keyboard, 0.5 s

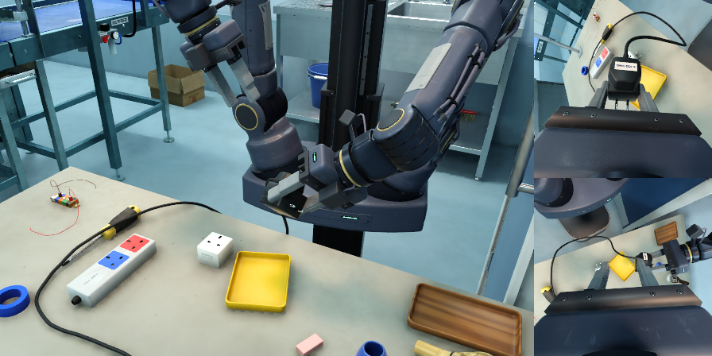R -46 275 764, 46 89 -4, 68 -38 -63, 50. L 33 413 639, -71 64 29, 70 66 26, 49. Camera 591, 0 50 87, 100 0 0

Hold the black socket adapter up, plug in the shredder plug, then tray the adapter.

R> a1 L> a20 f46 w4 i16 e1 l12 x10
